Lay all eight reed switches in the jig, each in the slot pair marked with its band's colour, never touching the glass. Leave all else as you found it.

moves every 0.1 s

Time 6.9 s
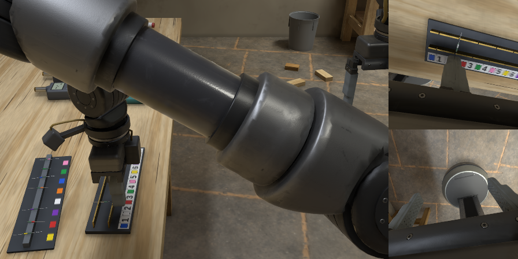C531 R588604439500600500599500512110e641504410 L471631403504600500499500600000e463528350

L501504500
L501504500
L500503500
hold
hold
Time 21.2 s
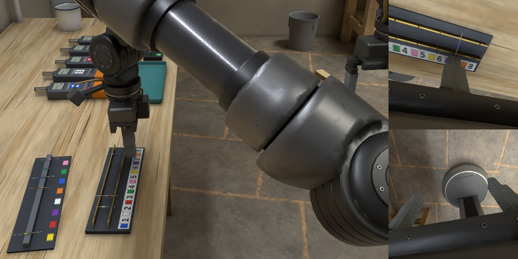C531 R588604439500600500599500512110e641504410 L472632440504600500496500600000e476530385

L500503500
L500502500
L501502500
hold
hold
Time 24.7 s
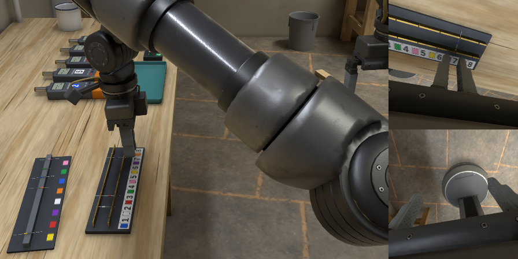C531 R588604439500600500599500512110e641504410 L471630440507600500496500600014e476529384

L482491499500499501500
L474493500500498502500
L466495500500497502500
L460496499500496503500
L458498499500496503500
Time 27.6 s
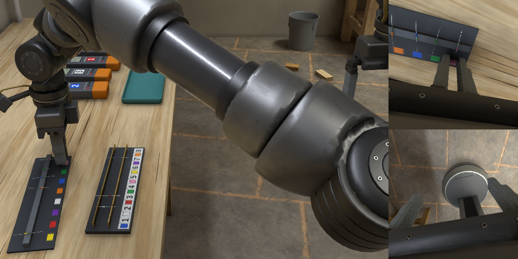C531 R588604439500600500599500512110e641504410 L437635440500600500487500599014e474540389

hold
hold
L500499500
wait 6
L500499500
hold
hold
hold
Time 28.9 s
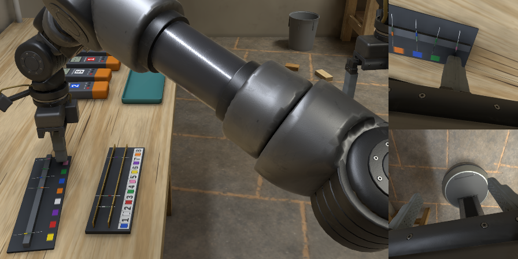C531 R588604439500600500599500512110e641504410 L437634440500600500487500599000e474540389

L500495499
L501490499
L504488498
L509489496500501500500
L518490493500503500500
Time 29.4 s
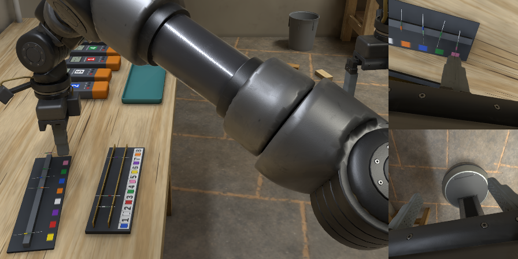C531 R588604439500600500599500512110e641504410 L440630439500600500488500599000e474537387

L527491489500504499500
L535492485500506498500
L541494483500506498500
L544496482500507499500
L543498482500507499500
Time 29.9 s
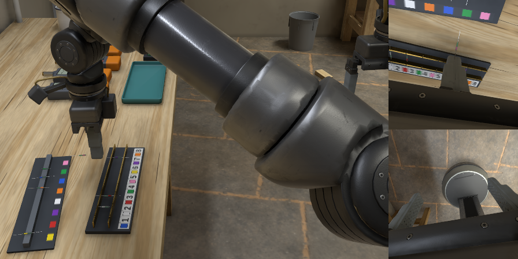C531 R588604439500600500599500512110e641504410 L459627430502600501499499600000e472527376

L538501484500506498500
L532504486499505498500
L522507491499503499500
L513509495500502499500
L506508498
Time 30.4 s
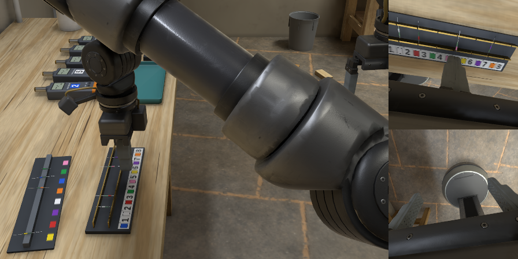C531 R588604439500600500599500512110e641504410 L472630425504600500506500600000e471526371

L502506499
L500503500
L500501500
hold
hold
L500502500
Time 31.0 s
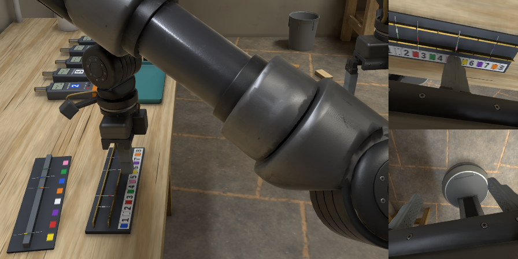C531 R588604439500600500599500512110e641504410 L472631425504600500506500600000e471526371

L501504500
L501504500
L500503500
L500502500
L500502500
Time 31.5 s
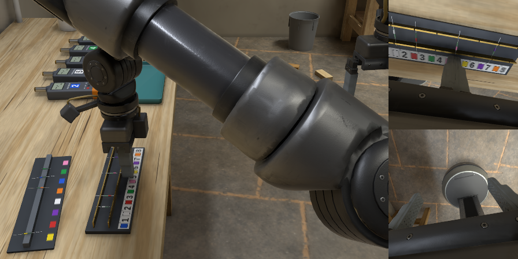C531 R588604439500600500599500512110e641504410 L472633425504600500506500600000e470527372

hold
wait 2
L500501499
L500502499500500500514
hold
hold
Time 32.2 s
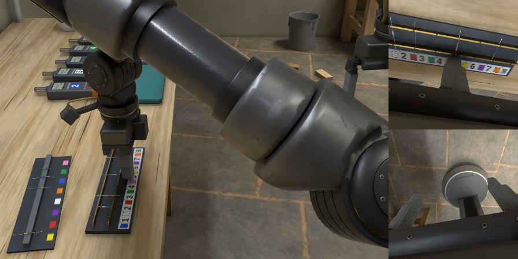C531 R588604439500600500599500512110e641504410 L472634425504600500506499600004e470528372

hold
hold
hold
hold
L500494500
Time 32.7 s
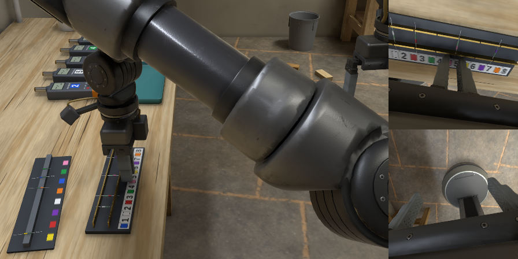C531 R588604439500600500599500512110e641504410 L472634425504600500506500600014e470528372

L500488500
L496485500500499500500
L489487500500497501500
L477490501500495501500
L466493501499493501500
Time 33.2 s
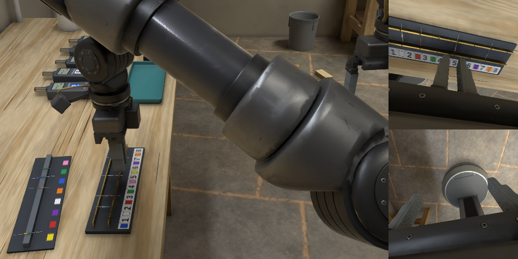C531 R588604439500600500599500512110e641504410 L467627425503600501502499600014e471525370

L455495500499490501500
L449498501500488502500
L452501500500489502500
L459504500500491502500
L471508500500494502500
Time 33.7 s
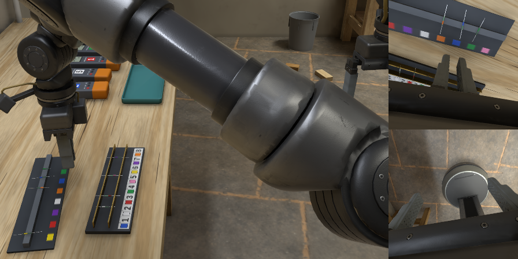C531 R588604439500600500599500512110e641504410 L443627425501600500483500599014e469530373

L483510501500496501500
L492508500
L498504500
hold
hold
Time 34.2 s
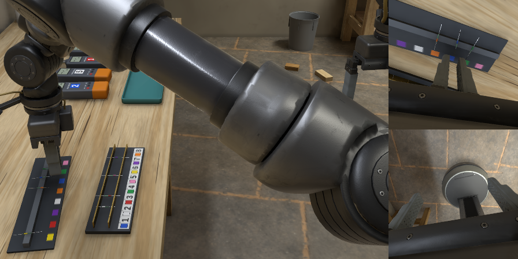C531 R588604439500600500599500512110e641504410 L439630426500600500480500598014e468533374

hold
hold
L500504500
L500508500
L500509500
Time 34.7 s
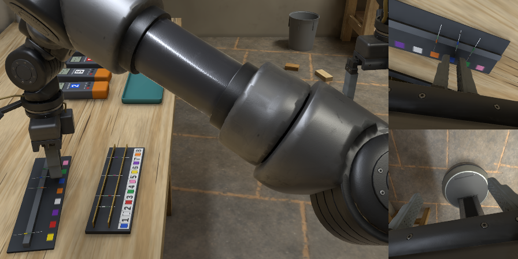C531 R588604439500600500599500512110e641504410 L439632426500600500480500598014e468534375

L500508500
hold
L501502500
hold
L500500500500500500486
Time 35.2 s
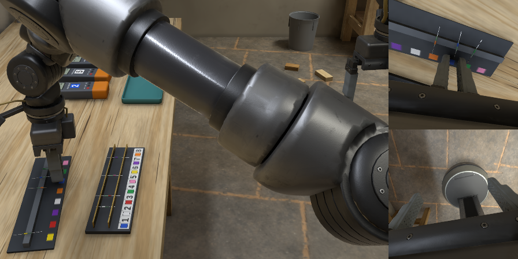C531 R588604439500600500599500512110e641504410 L439634426500600500480500598014e468535375

hold
hold
hold
hold
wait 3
L501495499
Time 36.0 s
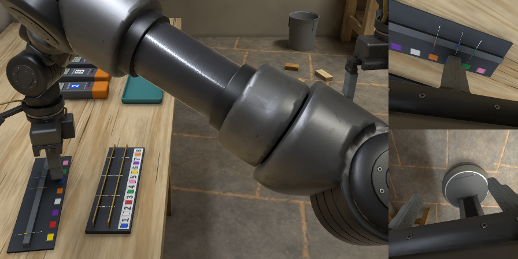C531 R588604439500600500599500512110e641504410 L439634426500600500480500598000e468535375

L501490499
L504488496
L509488492500501500500
L517490485500502500500
L525491477500504499500
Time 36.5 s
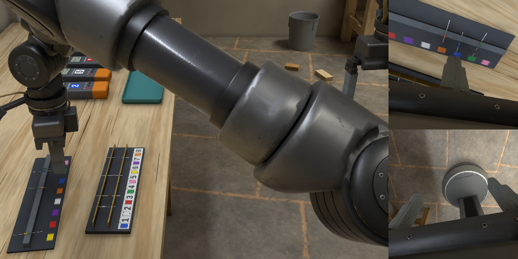C531 R588604439500600500599500512110e641504410 L442629422500600500481500598000e467531370

L533493469500505499500
L539494465500505499500
L542497462500505498500
L540499463499506498500
L536501467499505498500
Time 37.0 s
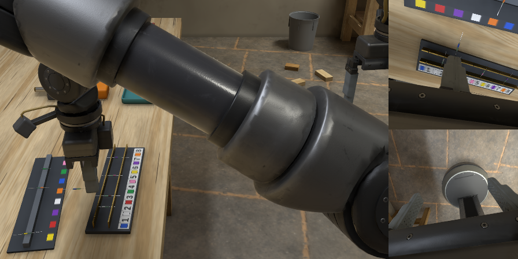C531 R588604439500600500599500512110e641504410 L462627404502600501491499600000e464527349

L530503473499504499500
L522507481500503499500
L513509488
L506508495499501499500
L502506498
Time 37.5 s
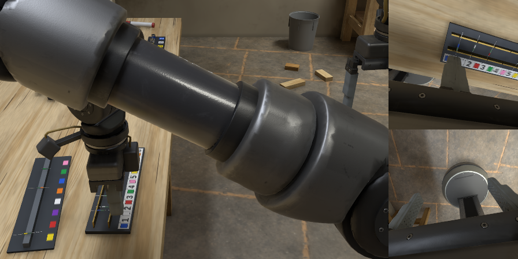C531 R588604439500600500599500512110e641504410 L472630395503600500496500600000e462529342

L501504500
hold
L500500500
hold
hold
L500502500
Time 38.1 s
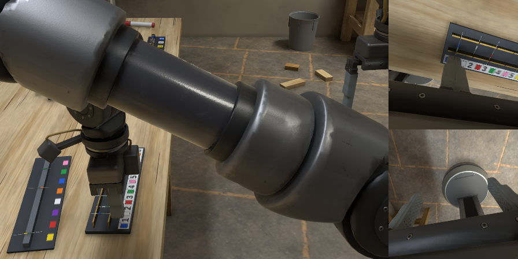C531 R588604439500600500599500512110e641504410 L472631395504600500496500600000e461530342

L500503500
L500504500
L500503500
L501502500
L501502500
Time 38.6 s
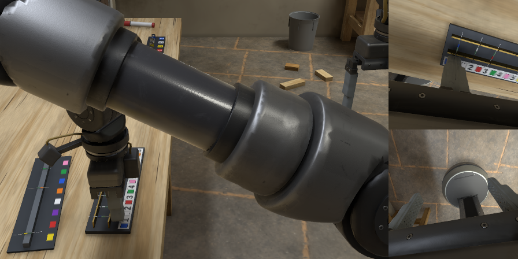C531 R588604439500600500599500512110e641504410 L472633395504600500496500600000e461531343

hold
hold
hold
L500501500
L500502500500500500514
hold
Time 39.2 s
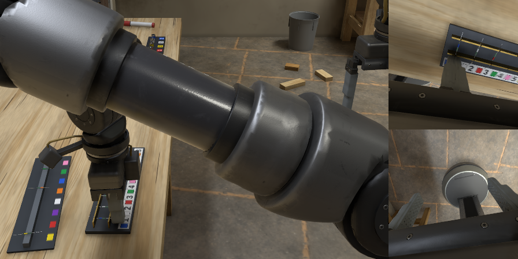C531 R588604439500600500599500512110e641504410 L472634395504600500496501600000e461531343

hold
hold
hold
hold
L500494500
L500488499
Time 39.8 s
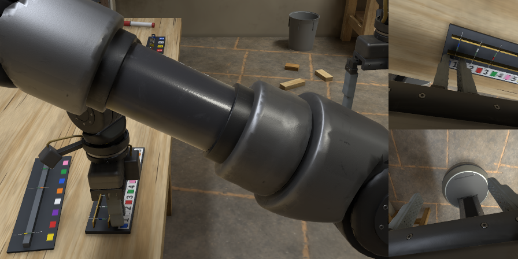C531 R588604439500600500599500512110e641504410 L472633395504600500496500600014e461531343

L496485498
L490487497500499501500
L480490495500498501500
L471493492500498501500
L462495489500497501500e501498488
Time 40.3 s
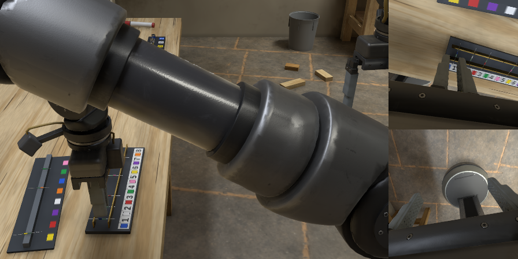C531 R588604439500600500599500512110e641504410 L464627393503600500494500600014e462528338

L457497488500497502500
L459500488500497502500
L466504490500497502500
L476508494
L485510496
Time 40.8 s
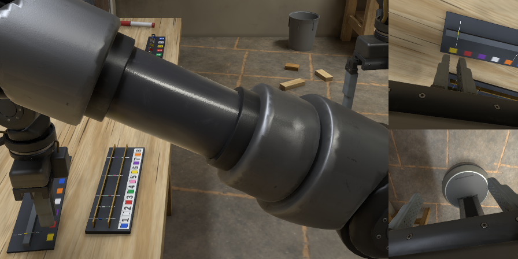C531 R588604439500600500599500512110e641504410 L445628388501600500489500599014e461530334

L493508498
L499504500
L501501500500499501500
L501500500
L500500500500500500500
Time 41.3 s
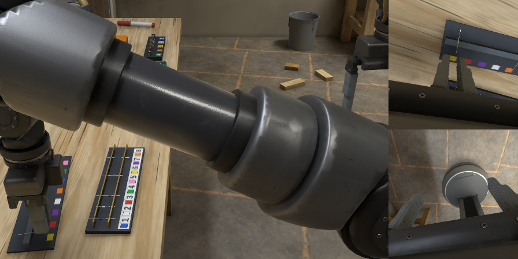C531 R588604439500600500599500512110e641504410 L443630387500600500488500599014e460532335

hold
hold
L500504501500496500500
L500508502500493500500
L500509502500495500500
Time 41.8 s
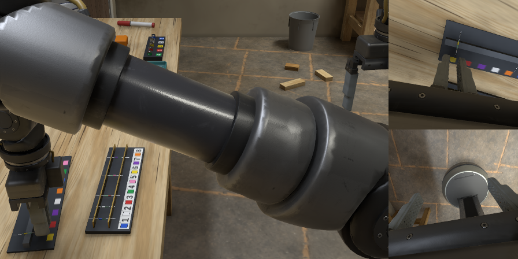C531 R588604439500600500599500512110e641504410 L443632388500600500483500599014e460533335

L500507501500498500500
L500505500
hold
hold
L500500500500500500486
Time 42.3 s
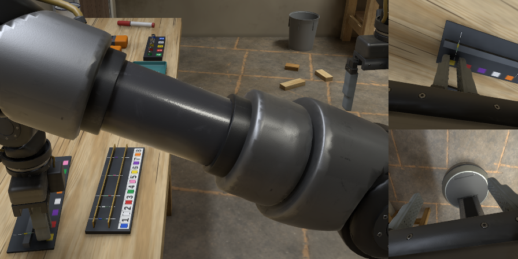C531 R588604439500600500599500512110e641504410 L443634388500600500482500598014e459535336

hold
hold
hold
hold
hold
L501495500
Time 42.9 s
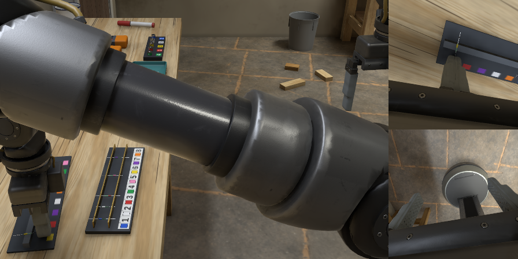C531 R588604439500600500599500512110e641504410 L443634388500600500481500598000e459535336

L501490501
L503488504
L506489509500501500500
L512491518500503500500
L517492527500504499500
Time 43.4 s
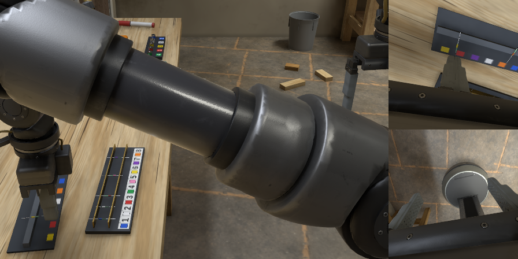C531 R588604439500600500599500512110e641504410 L447629394500600500484500599000e460532338

L523494535500505499500
L527494541500506499500
L528496544500506499500
L528497544500506499500
L528499544501506498500
